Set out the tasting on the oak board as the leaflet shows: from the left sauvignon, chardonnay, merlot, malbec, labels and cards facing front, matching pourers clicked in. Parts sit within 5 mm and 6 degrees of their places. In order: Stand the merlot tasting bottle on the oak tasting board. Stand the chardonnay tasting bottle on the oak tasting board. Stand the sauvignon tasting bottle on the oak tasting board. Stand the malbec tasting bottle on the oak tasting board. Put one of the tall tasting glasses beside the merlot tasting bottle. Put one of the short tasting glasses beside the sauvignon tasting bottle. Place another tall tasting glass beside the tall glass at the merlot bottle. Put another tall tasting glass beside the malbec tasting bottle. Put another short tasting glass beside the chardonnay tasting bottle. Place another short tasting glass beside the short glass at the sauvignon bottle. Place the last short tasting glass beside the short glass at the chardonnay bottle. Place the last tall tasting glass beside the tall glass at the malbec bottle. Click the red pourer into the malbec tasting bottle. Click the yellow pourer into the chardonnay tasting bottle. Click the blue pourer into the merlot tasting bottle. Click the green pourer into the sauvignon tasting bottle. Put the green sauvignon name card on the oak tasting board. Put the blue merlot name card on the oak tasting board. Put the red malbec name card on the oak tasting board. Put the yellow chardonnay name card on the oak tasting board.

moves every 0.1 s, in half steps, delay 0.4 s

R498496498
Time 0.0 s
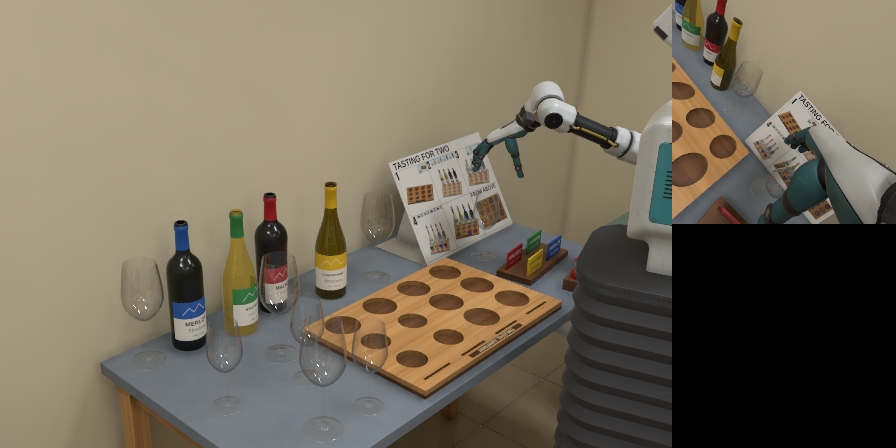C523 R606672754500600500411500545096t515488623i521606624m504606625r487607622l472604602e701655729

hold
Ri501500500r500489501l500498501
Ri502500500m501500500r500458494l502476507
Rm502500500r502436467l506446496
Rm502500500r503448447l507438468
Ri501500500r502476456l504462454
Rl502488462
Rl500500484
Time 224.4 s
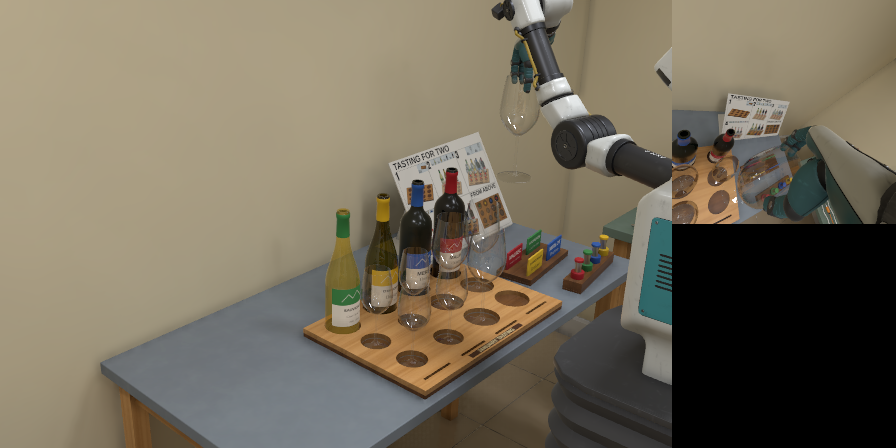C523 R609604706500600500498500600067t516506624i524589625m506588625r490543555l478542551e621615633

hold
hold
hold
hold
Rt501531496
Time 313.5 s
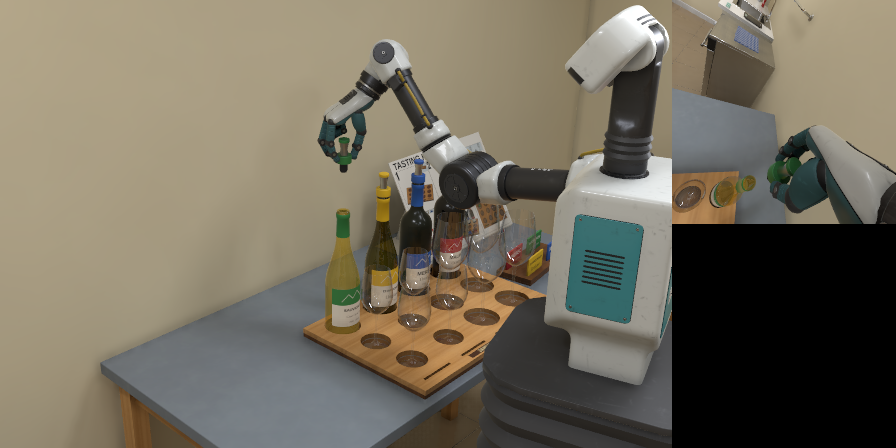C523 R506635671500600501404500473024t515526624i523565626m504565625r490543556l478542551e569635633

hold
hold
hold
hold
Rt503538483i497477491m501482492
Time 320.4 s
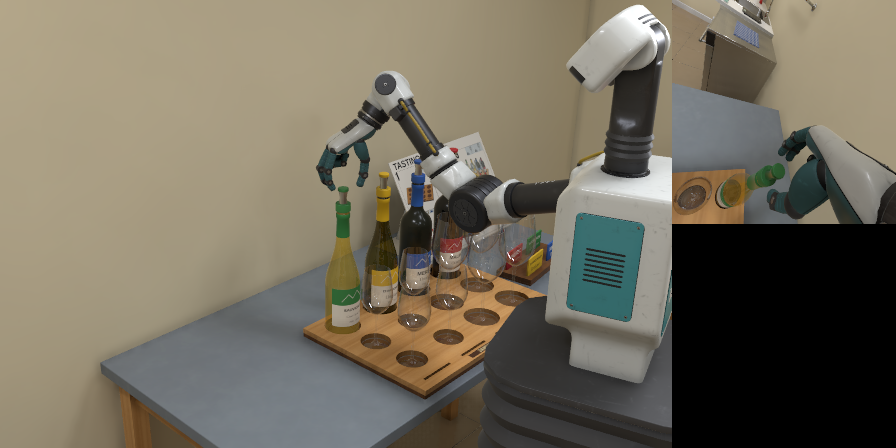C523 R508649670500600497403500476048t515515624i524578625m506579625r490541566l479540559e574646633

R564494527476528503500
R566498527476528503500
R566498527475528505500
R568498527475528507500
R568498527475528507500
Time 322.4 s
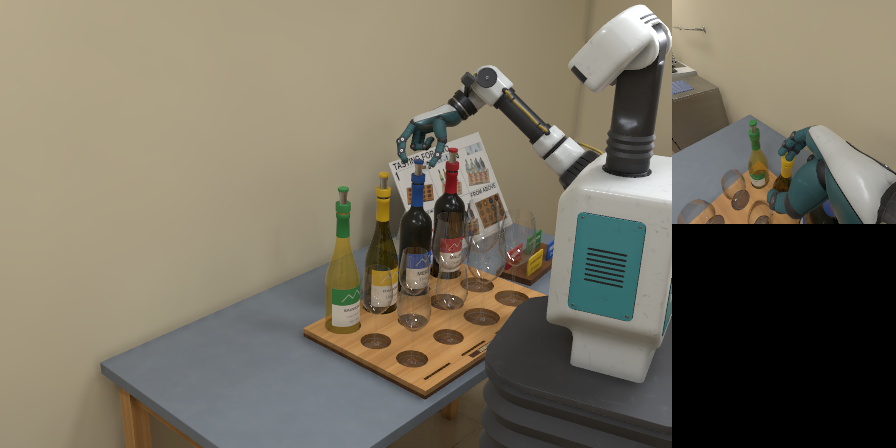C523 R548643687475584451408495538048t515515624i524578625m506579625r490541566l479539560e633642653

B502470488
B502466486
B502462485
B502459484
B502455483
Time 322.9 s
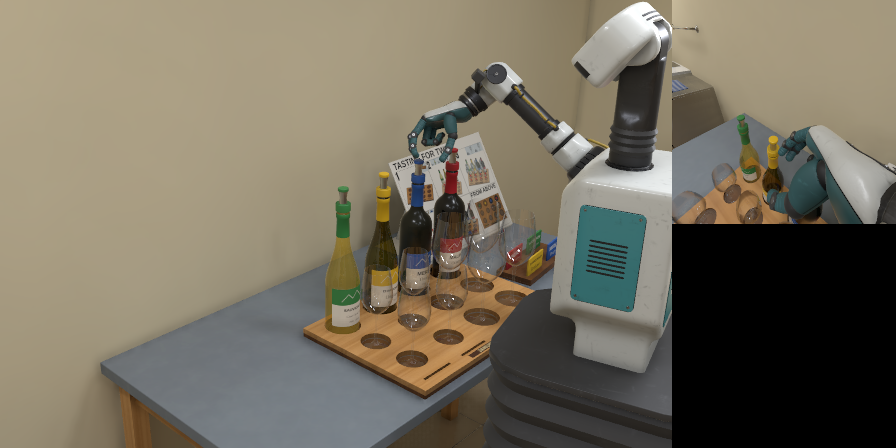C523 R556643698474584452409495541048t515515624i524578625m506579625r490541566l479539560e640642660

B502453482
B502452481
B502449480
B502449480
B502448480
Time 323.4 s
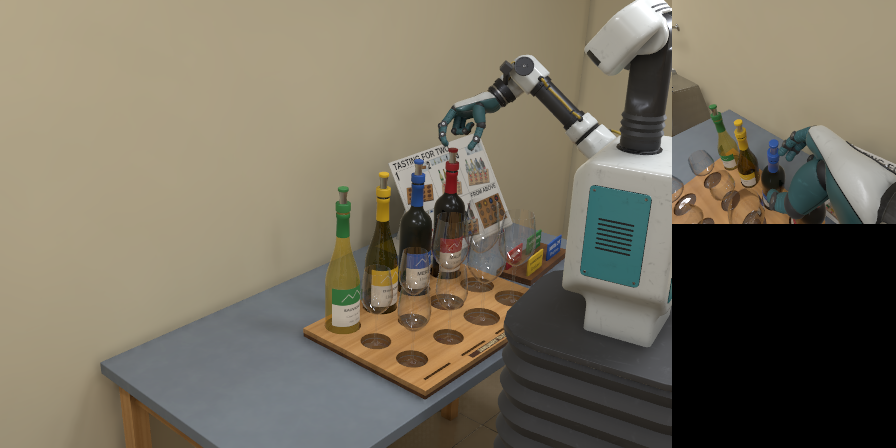C523 R576643721471584454411495546048t515515624i524578625m506579625r490541566l479539560e657642677

B502449480
B502452481
B503453481
B503454482
B502457483
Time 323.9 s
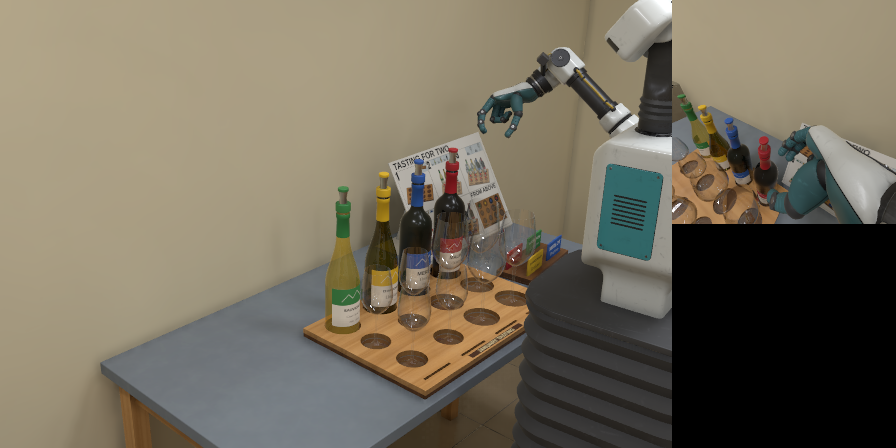C523 R604643747468584456415495553048t515515624i524578625m506579625r490541566l479539560e680642698

B502460485
B502466487
B501470488
B501474490
B501479492
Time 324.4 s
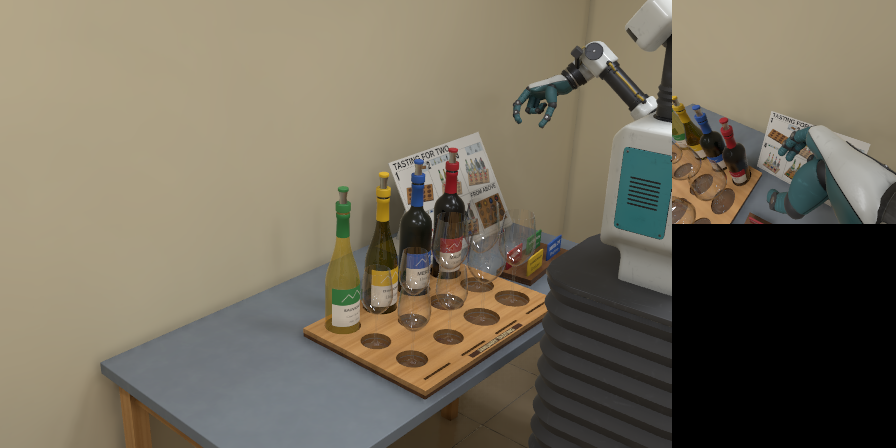C523 R630643769465584458419495558048t515515624i524578625m506579625r490541566l479539560e703642715

B501485494
B501490496
hold
hold
hold
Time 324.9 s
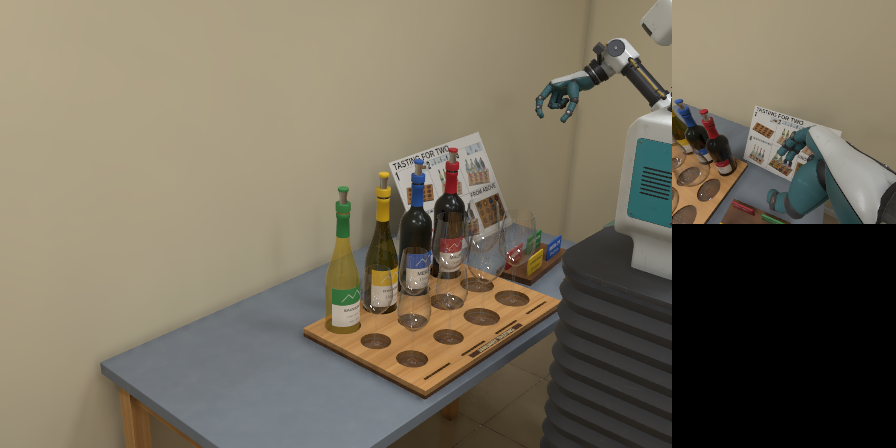C523 R646643781463584460421495562048t515515624i524578625m506579625r490541566l479539560e718642725

hold
hold
hold
hold
hold
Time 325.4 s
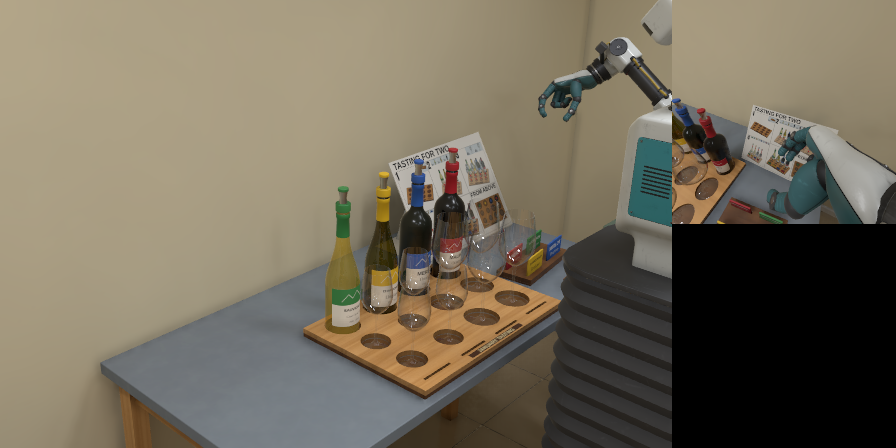C523 R647642782463584460422495562048t515515624i524578625m506579625r490541566l479539560e720642726

hold
R496506496t500505500i500495500m500495500
R494520497
R492542497m500495500
R492564497t500503500i500496500m500496500
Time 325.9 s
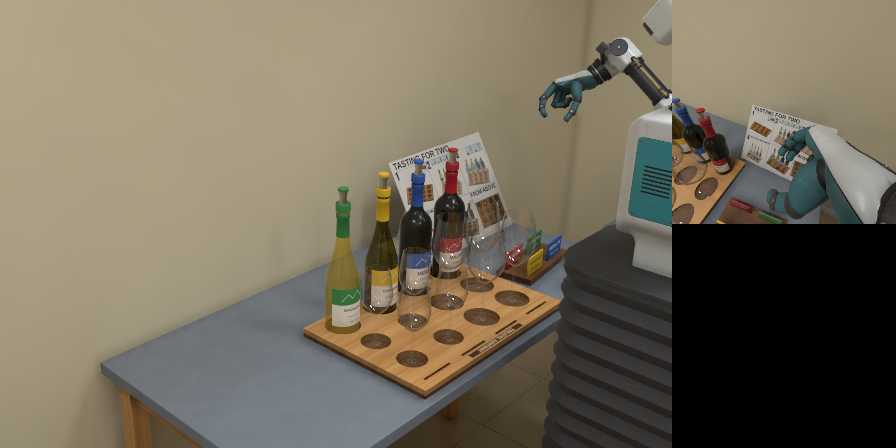C523 R647643782463584460422495562048t515515624i524578625m506579625r490541566l479539560e720642726

R494584497t500503500m500497500
R496600498
R496608498t500502500m500498500
R498610496t501511498i499494499m500494498r500500498l500500498
R498610496t500503500i500498500m500498500r500499500l500499500
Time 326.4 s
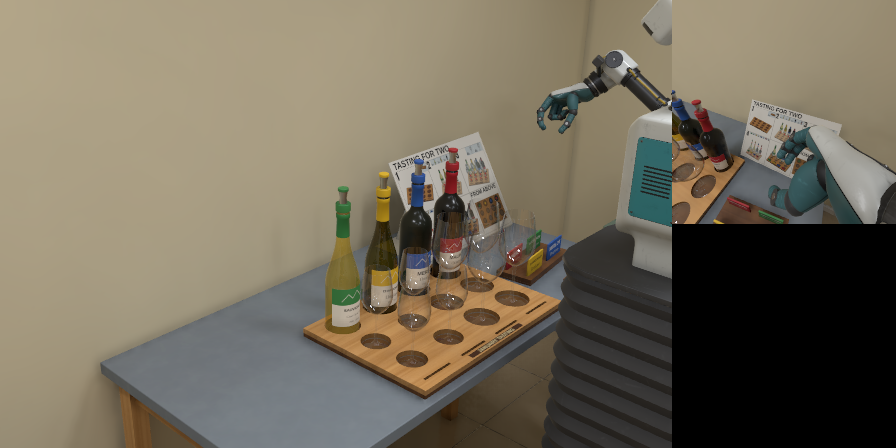C523 R646653782463584460422495562037t515520624i524572625m506572625r490541566l479539560e721645725

R498610498t501511498i499494499m500495499r500500498l500500498
R498608498t499495501i500503500m500504501r500500501l500500501
R498610498i500503501m500503501
R500610498m500504501
R500604498t500497501
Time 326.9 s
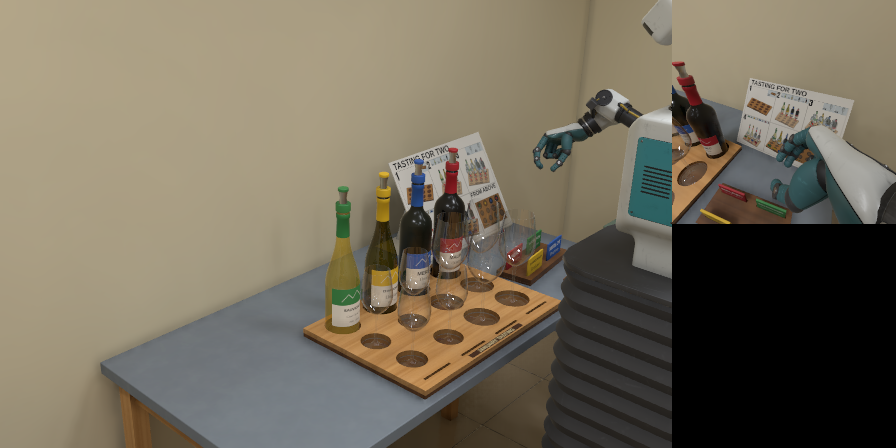C523 R645681782463584459422495562025t515527623i523568625m506567624r490540565l478539559e722655719

R500594496
R498576496
R500552498
R500532498
hold
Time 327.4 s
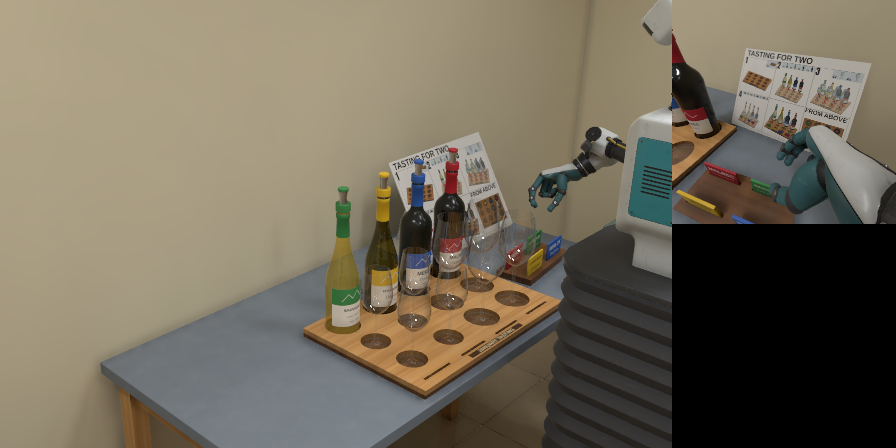C523 R645710782463583459422495562032t515523624i523570626m506570625r490540566l478539559e715666714

R500502496
hold
hold
hold
R498506498
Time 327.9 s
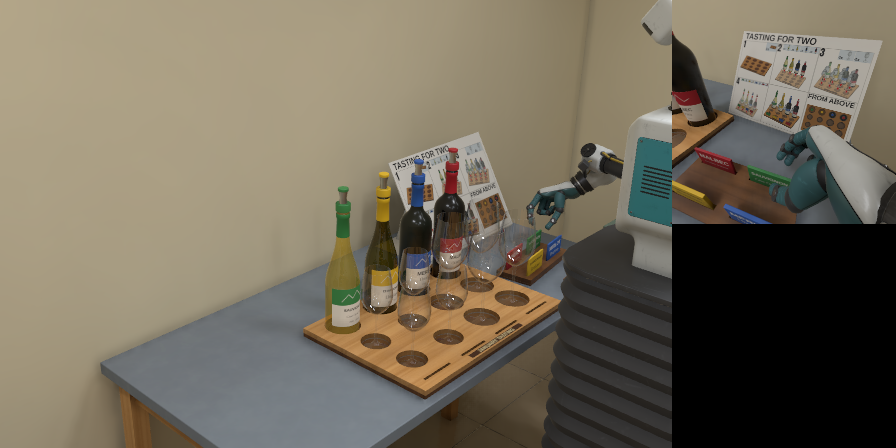C523 R645721782463584460422495562032t515523625i523570626m506570625r490540566l478539559e709670713

R498518498
R498530498
R498534498
R500528496
R500518496
hold
R498500498
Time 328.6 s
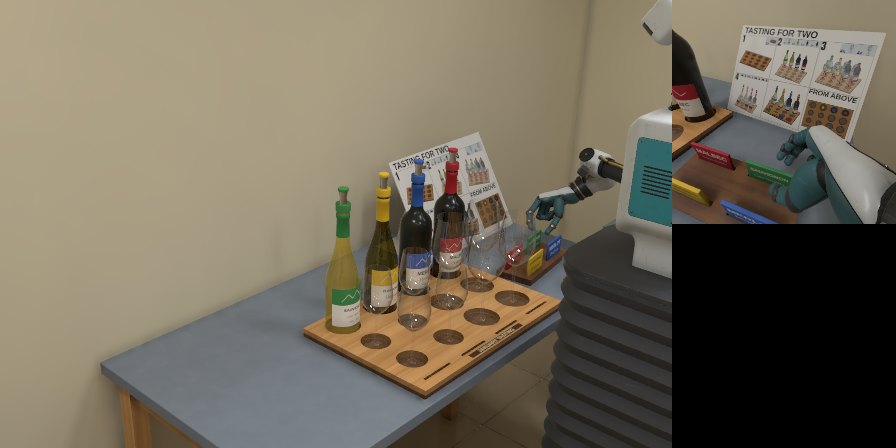C523 R645726782463584460422495562032t515523625i523570626m506570625r490540566l478539559e707670713

R500496498
hold
hold
R500496496
Rt500504500i499498500m499498500
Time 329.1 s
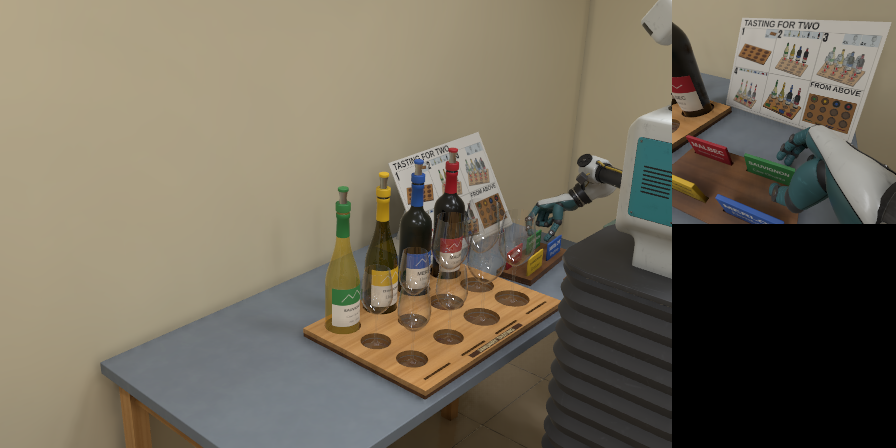C523 R645730782463584460422495562032t515523625i523570626m506570625r490540566l478539559e704671714

Rt500505500i499496499m499496499
Rt500505500
Rt500506499i500496499m499496498
Rt501506499m499497499
Rt501506499i500498500m499497499
Rt501505500i499498500m499497500
Rt501504500i499498500
Rt501504500i500497500m500497500
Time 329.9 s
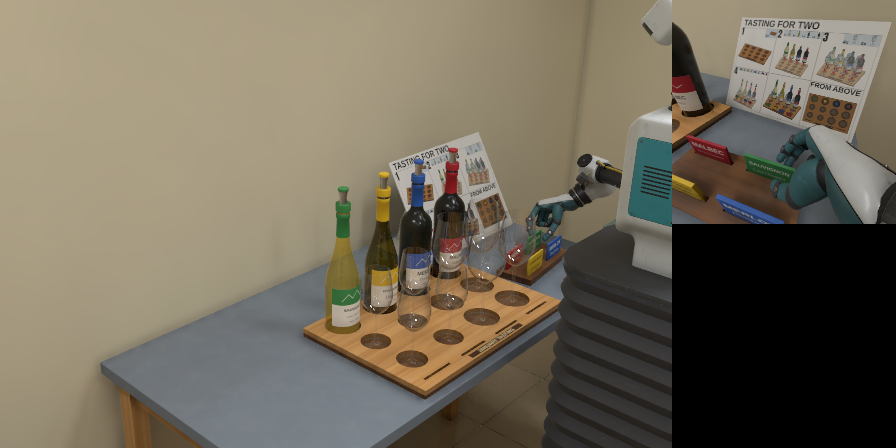C523 R645730782463584460422495562023t515529624i523566625m505566624r490540566l478539559e704671713

Rt501505499i500497499m500497499
Rt501505499i500497499m500497499
Rt500505499i499497499m500497499
Rt500504499m500497499
Rt500504499i500498500m500497499
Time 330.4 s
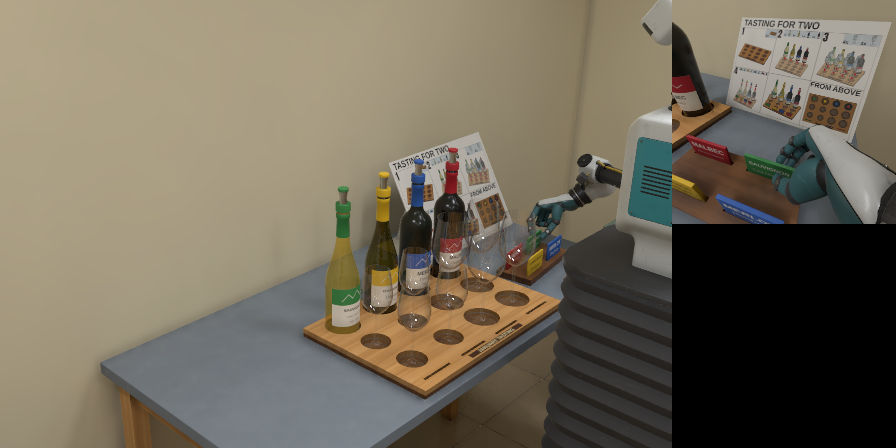C523 R645730782463584460422495562011t516536624i522563625m504562624r490540566l478539559e704671713

R500492496t500505499i500498500m500497499
R498486496
R499474494502500502500t499505499i500497500
R495462489t499507497i500497499
R490448481503502506500t500508497
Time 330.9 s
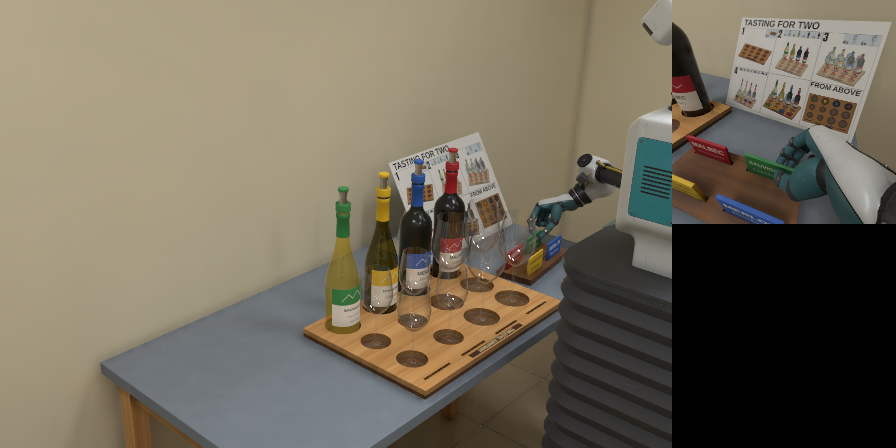C523 R645730782463584460422495562003t517541623i521559624m504559623r490540566l478539559e704671713

R483432470505504511500
R476418459509504513500
R469410450510504517500
R464406444510504519500
R462406442510504519500
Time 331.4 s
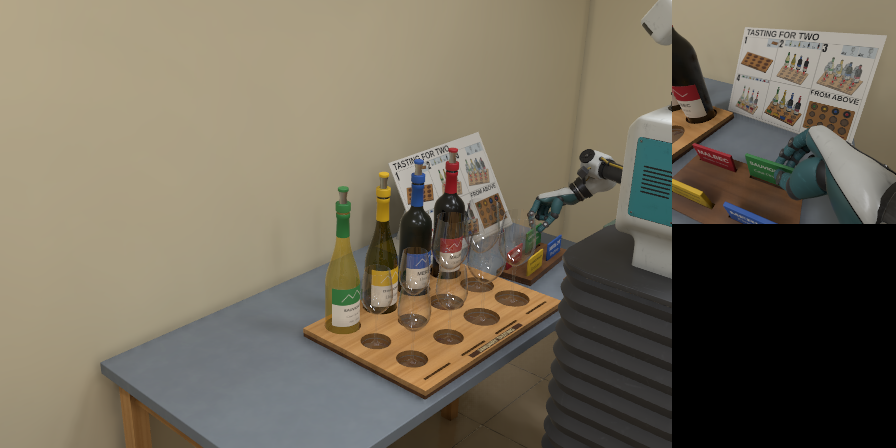C523 R644723781461584461422493562001t516543623i522559624m504558623r490540566l478539559e710671712

R462406442510504519500
R462410442512504519500
R462410442512504519500
R462408442512504519500
R460408441512502519500
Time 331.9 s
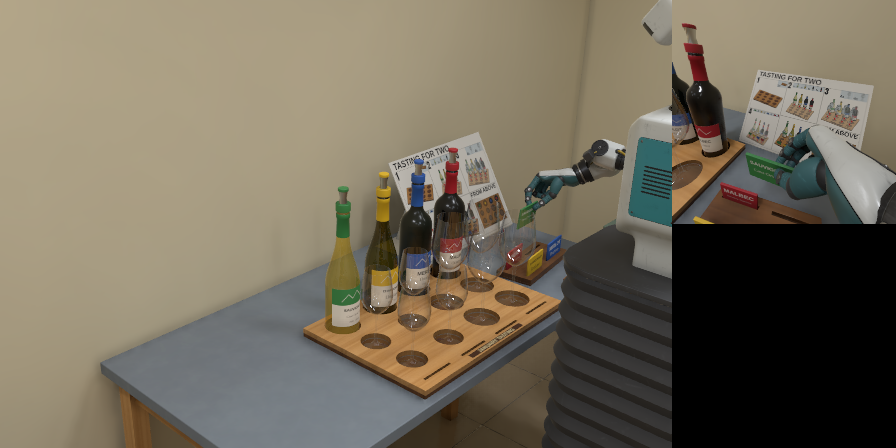C523 R636701770449581470427477564001t517543623i522560624m504558623r490540566l478539559e729666707

R460410441512502519500
R463418448510502517500
R468430456508502515500
R477448467507502511500
R484464478505502509500
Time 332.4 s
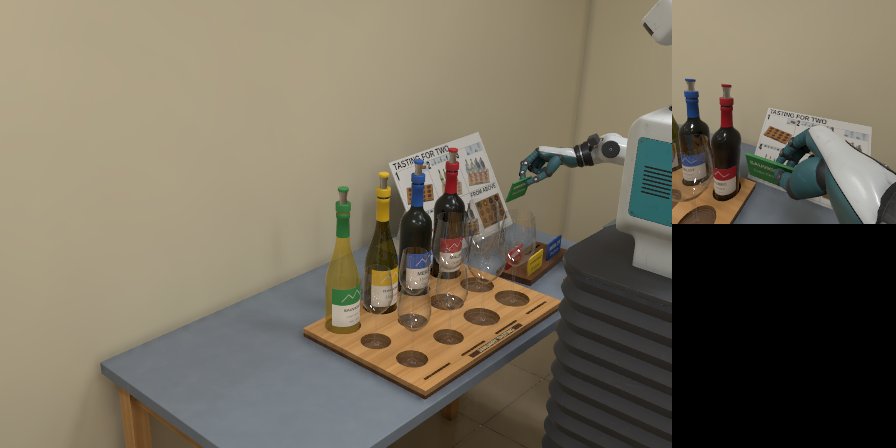C523 R626678756435574481434458563001t517543623i522560624m504558623r490540566l478539559e740657705

R489480487
hold
R496496498
hold
hold
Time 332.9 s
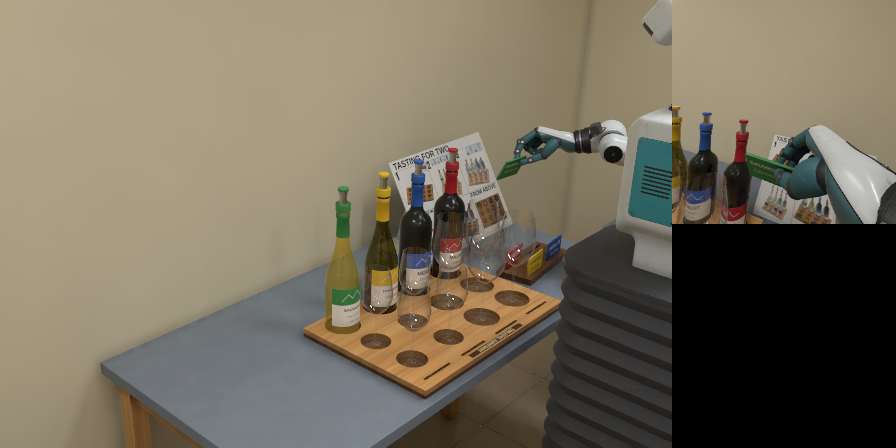C523 R619662746427567488441447560001t517543623i522560624m504558623r490540566l478539559e739661703

hold
hold
R494500499
hold
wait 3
B499503500
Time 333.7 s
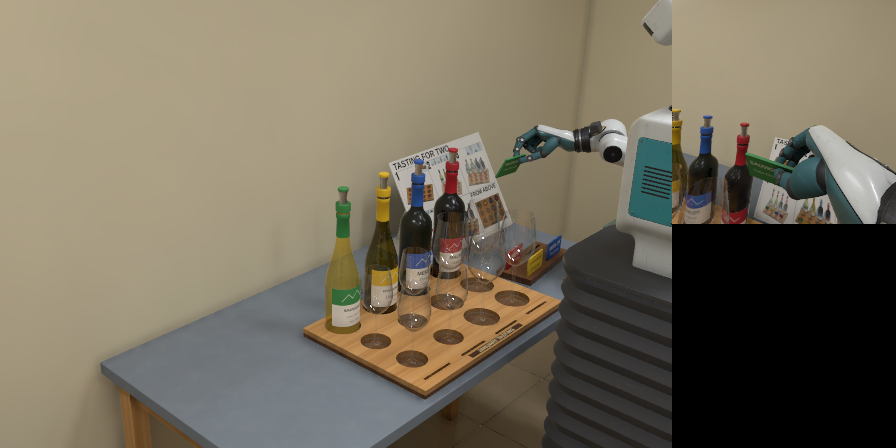C523 R619662746427567488441446560001t517543623i522560624m504558623r490540566l478539559e738662703

B497508500
B495514500
R495494491502500500500 B492519500
B490525500
B488530500
B487535500
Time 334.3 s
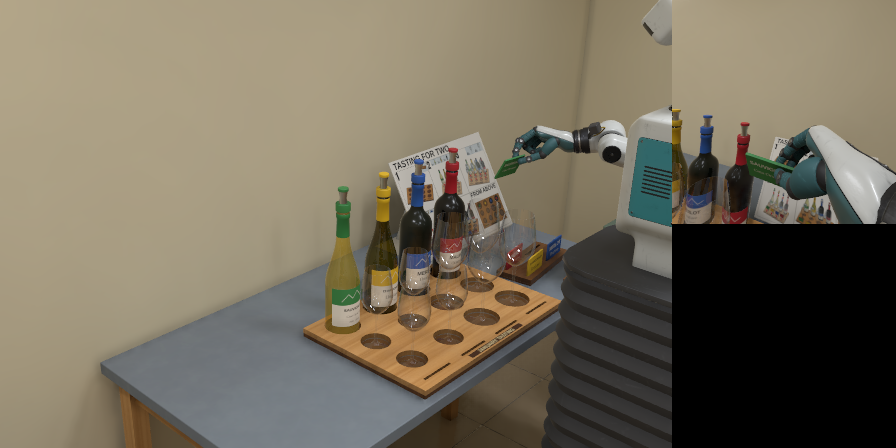C523 R618662745426567487441446560001t517543623i522560624m504558623r490540566l478539559e737663701

B485540500
B483543500
B482547500
B481549500
B480552500
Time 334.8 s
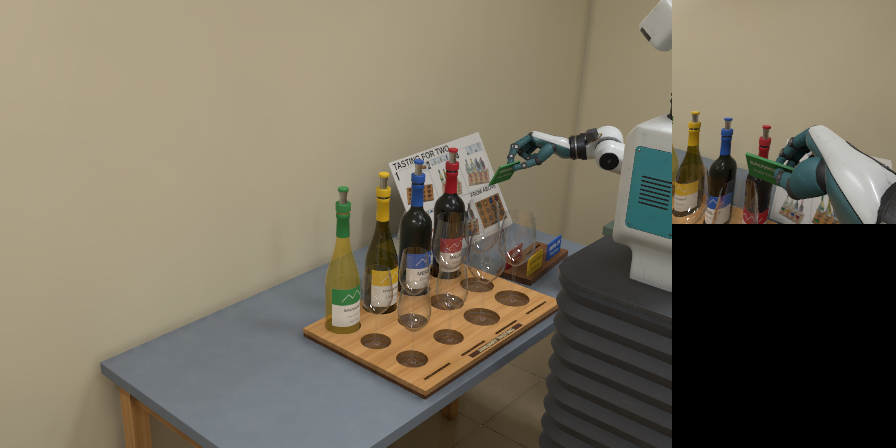C523 R612662730426567488441446560001t517543623i522560624m504558623r490540566l478539559e731663687

B479555500
B478557500
B478557500
B477558500
B478557500
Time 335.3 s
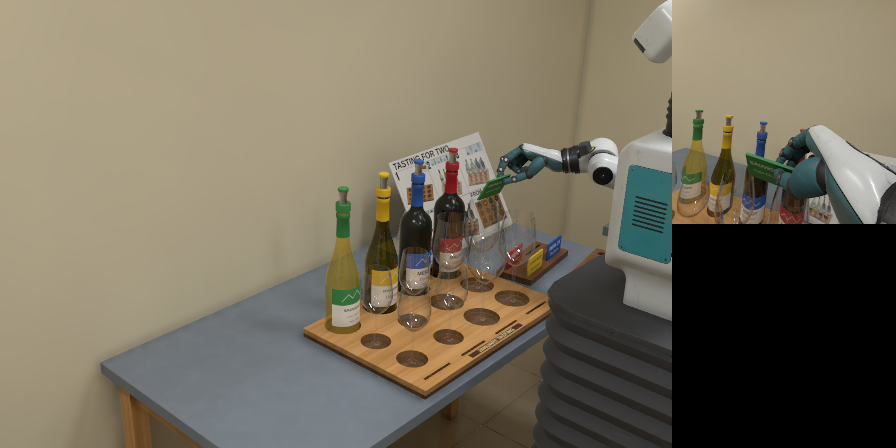C523 R600662705426567488441446560001t517543623i522560624m504558623r490540566l478539559e720663661

B478556500
B479555500
B480553500
B480551500
R496498498 B482547500
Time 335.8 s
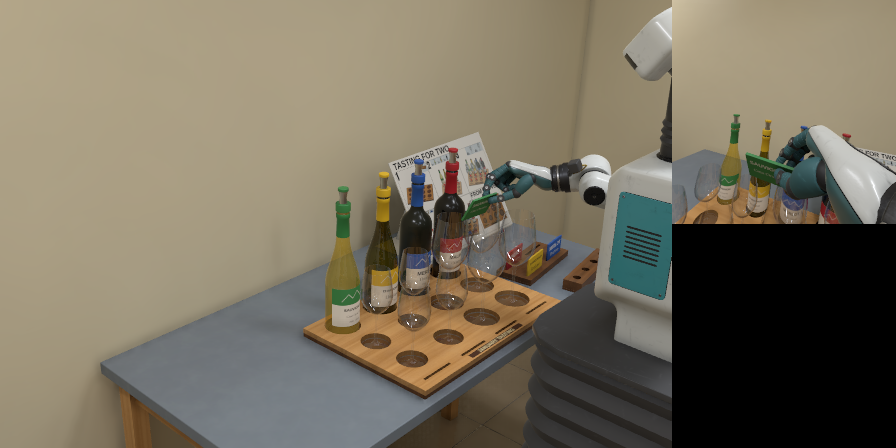C523 R587662673426567488441446560001t517543623i522560624m504558623r490540566l478539559e706663630

B483544500
B484540500
B486535500
B488531500
B490526500
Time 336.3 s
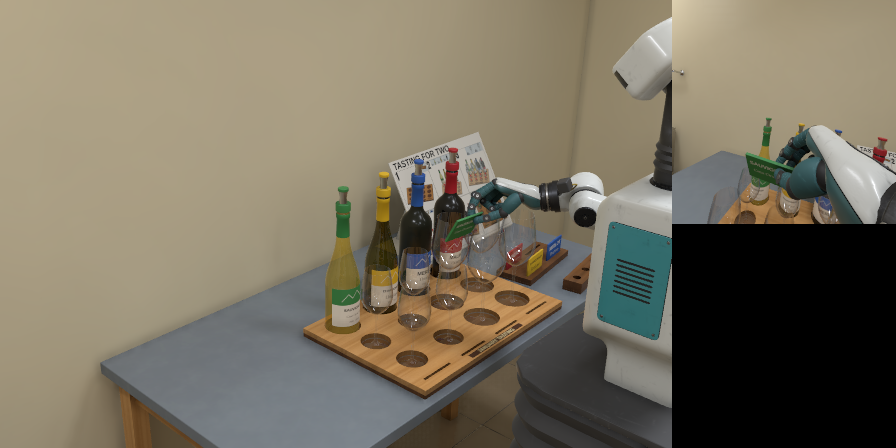C523 R575662645426567488441446560001t517543623i522560624m504558623r490540566l478539559e694663602

B492521500
B495515500
B497509500
hold
hold
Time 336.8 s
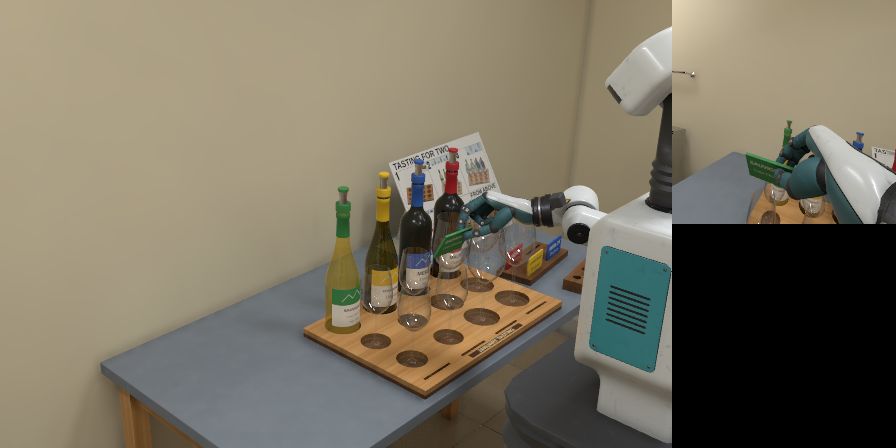C523 R567662627426567488441446560001t517543623i522560624m504558623r490540566l478539559e686662584

hold
hold
hold
R490496501
R483498510
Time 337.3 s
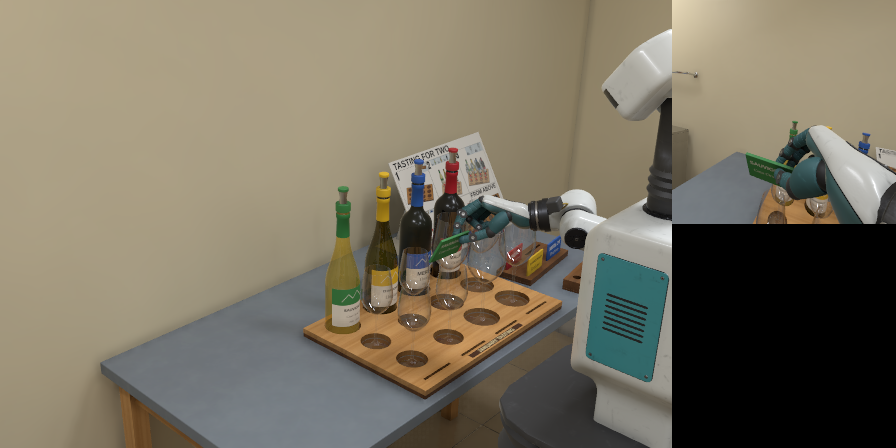C523 R565662623426567488441446560001t517543623i522560624m504558623r490540566l478539559e685662580

R471500525502496502500
R460500536502494504500
R452498539502494504500
R452496535502494502500
R463496526502496502500
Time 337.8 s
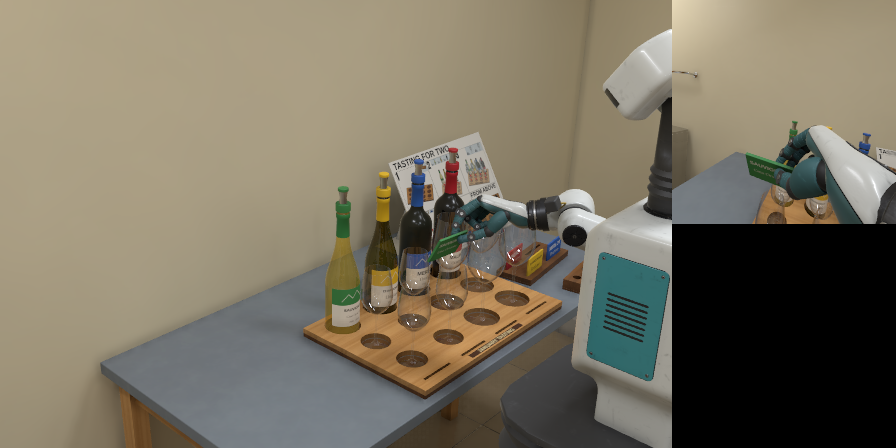C523 R564662624426567488441446560001t517543623i522560624m504558623r490540566l478539559e681666579

R476496516502498502500
hold
R498496500
hold
hold
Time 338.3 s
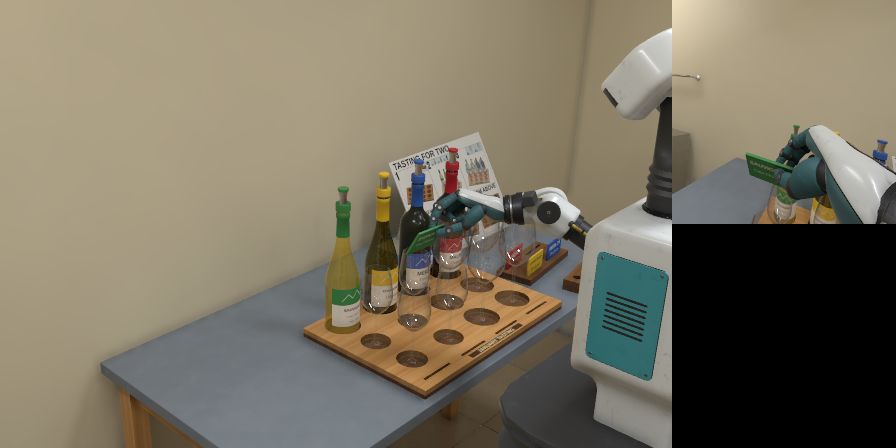C523 R553662633425565485440443556001t517543623i522560624m504558623r490540566l478539559e662676581

hold
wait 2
R500496496
hold
hold
R498496496
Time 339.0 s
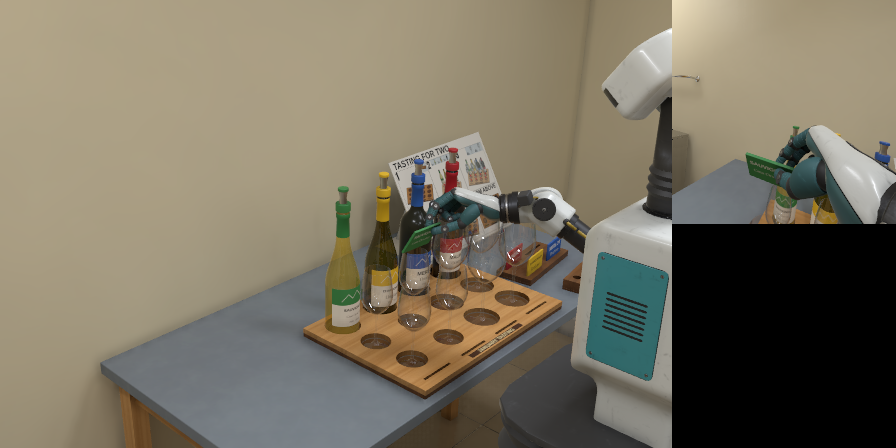C523 R552662634425564485440443556001t517543623i522560624m504558623r490540566l478539559e659677581

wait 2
B495500500
B483500501
B469500502
B461499502
B462499501
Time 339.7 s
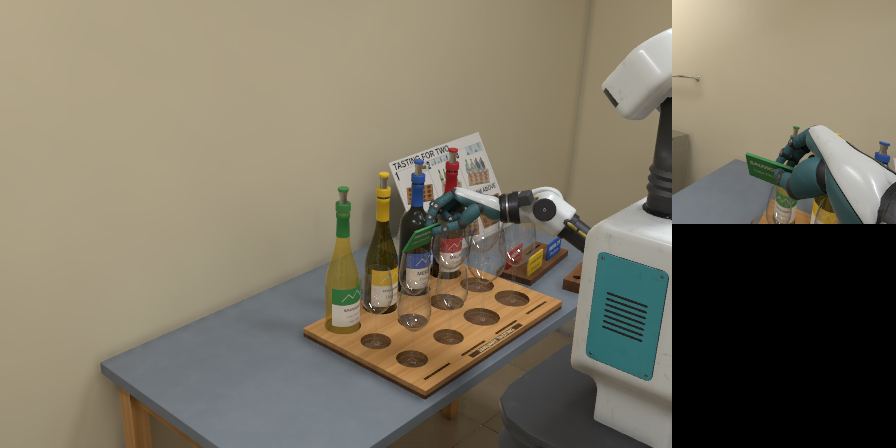C523 R552662634425564485440443556001t517543623i522560624m504558623r490540566l478539559e660677581

B474500501
hold
hold
hold
hold
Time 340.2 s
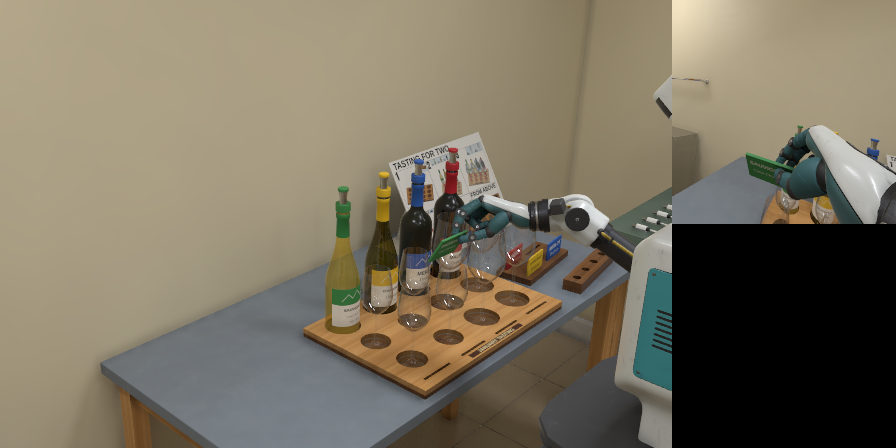C523 R566661620425564485440442555001t517543623i522560624m504558623r490540566l478539559e672676570

hold
hold
hold
hold
hold
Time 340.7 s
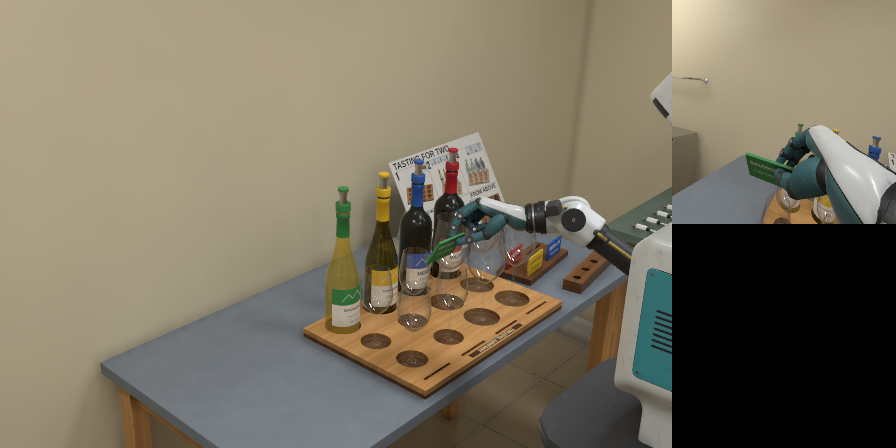C523 R563662622425564484439443556001t517543623i522560624m504558623r490540566l478539559e672677569

hold
hold
R500496498498500498500
R500496498494500495500
R498498498491500489500
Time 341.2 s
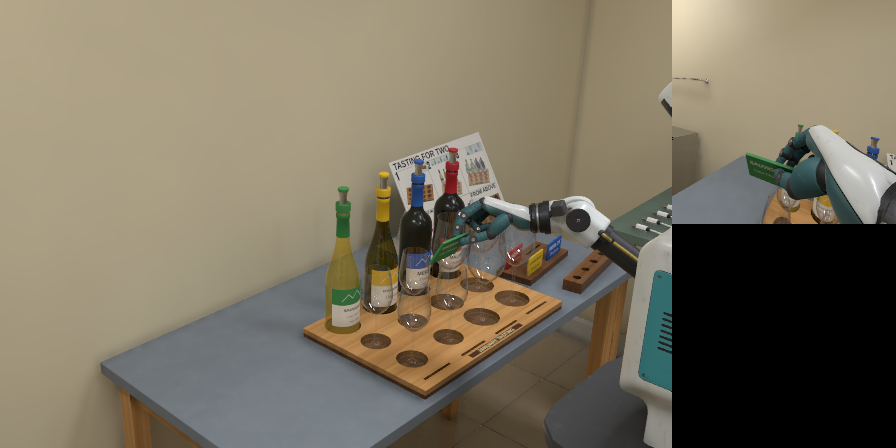C523 R564662621425564485440443555001t517543623i522560624m504558623r490540566l478539559e672677569

R496500500488500485500
R496508500482500480500
R496520502478500478500
R498538502480500478500
R498556502486500482500
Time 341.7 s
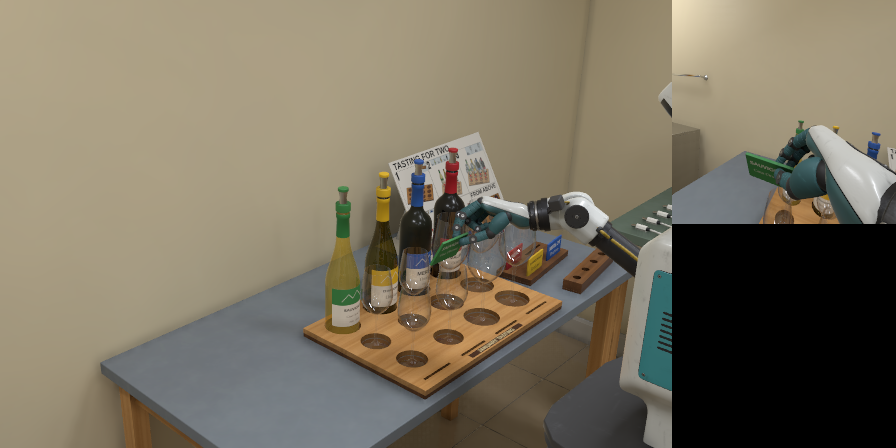C523 R564662621428567481437448558001t517543623i522560624m504558623r490540566l478539559e671677570

R498578500491500489500
R500596498498500496500
R500606496506500505500
R502606496509500511500
R502610496513500513500
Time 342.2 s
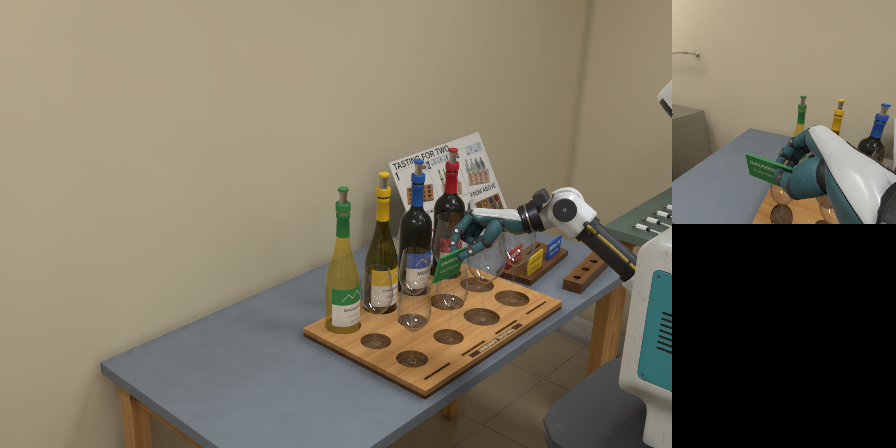C523 R564672622440574470430469564001t517543623i522560624m504558623r490540566l478539559e663678570

R502608496516502518500
R502608496520502520500
R502602496520500520500
R502588496516500516500
R502572496513500513500
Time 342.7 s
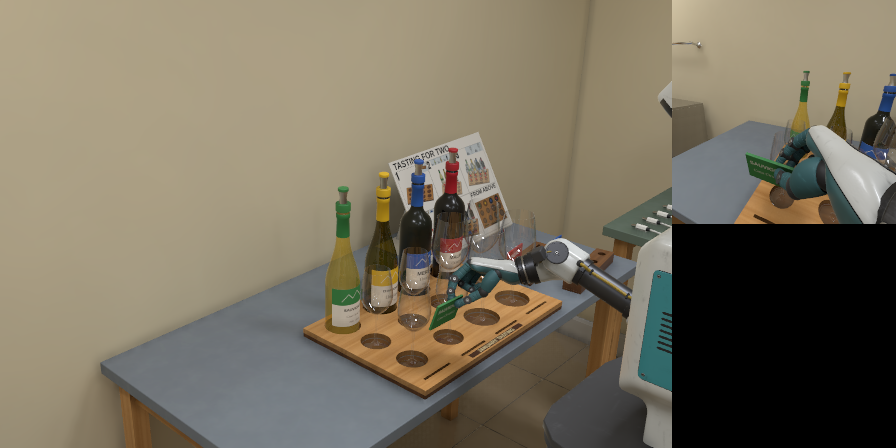C523 R564700622435572474432461562001t517543623i522560624m504558623r490540566l478539559e664685561

R500548498
R500528498504500502500
R498510498502500500500
hold
hold
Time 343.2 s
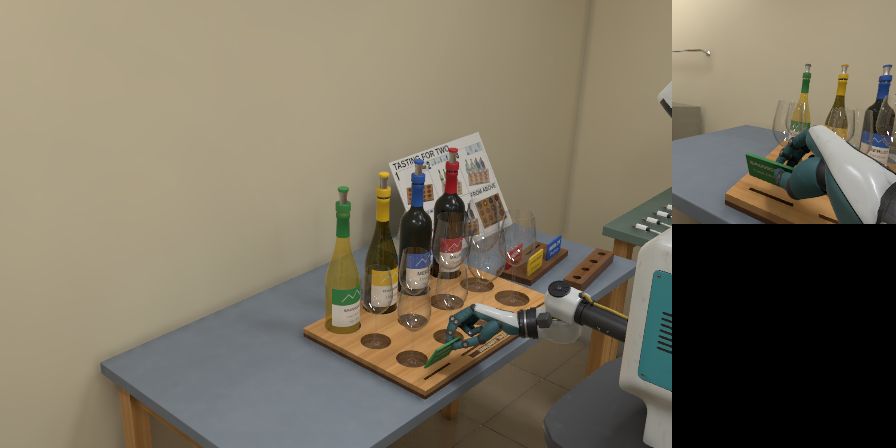C523 R564723622425564484439443556001t517543623i522560624m504558623r490540566l478539559e663688556

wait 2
R500500498
R502504498500498500500
R503506494
R505504492
R507504491
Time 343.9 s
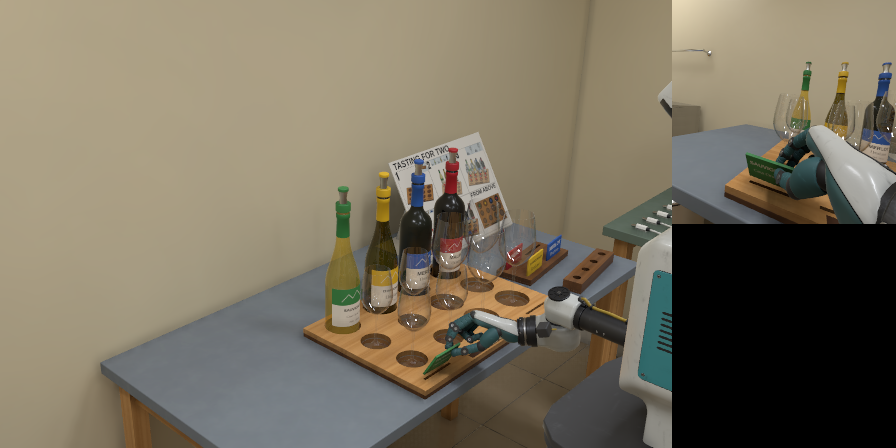C523 R564726622425564485440443555001t517543623i522560624m504558623r490540566l478539559e662688556

R507502493498500500500
R502498496494500495500
R498496504489500489500
R493494509488500485500
R491492511486500480500
